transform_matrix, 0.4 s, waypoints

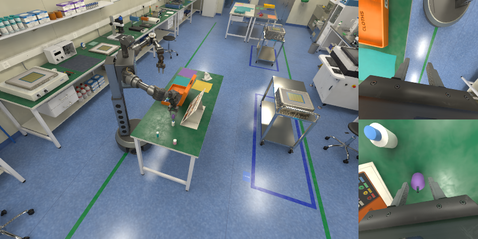R 509 -376 48, 0 0 -100, -88 47 0, 51. L 430 299 203, 1 0 -100, -88 47 0, 44. Base. Camera 287 -1807 1377, 15 71 -69, 99 -15 5
right matrix: -0.471 -0.882 0.000 0.509 -0.882 0.471 0.000 -0.376 0.000 0.000 -1.000 0.048; gripper: 0.051
left matrix: -0.470 -0.883 0.005 0.430 -0.883 0.470 0.000 0.299 -0.003 -0.004 -1.000 0.203; gripper: 0.044
base: 0.000 0.000 0.000

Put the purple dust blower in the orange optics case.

right matrix: -0.471 -0.882 0.000 0.509 -0.882 0.471 0.000 -0.376 0.000 0.000 -1.000 0.038
left matrix: -0.470 -0.883 0.005 0.430 -0.883 0.470 0.000 0.299 -0.003 -0.005 -1.000 0.203
